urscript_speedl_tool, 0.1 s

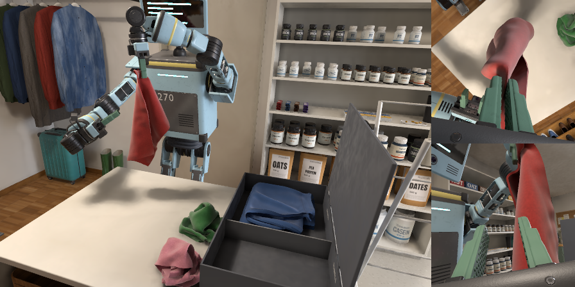R -398 302 1130, 79 -54 29, 27 -12 -96, 36. L -277 140 1132, 8 100 4, 38 0 -93, 6. Base. Camera 1467, 1 35 94, 100 -4 0

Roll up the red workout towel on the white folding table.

speedl(in_tool([0.000, 0.000, 0.000, 0.00, 0.00, 0.00]), a=5) # right
rq_move(172) # right
speedl(in_tool([0.000, 0.000, 0.000, 0.00, 0.00, 0.00]), a=5) # left
rq_move(245) # left
set_base([0.000, 0.000, 0.00])
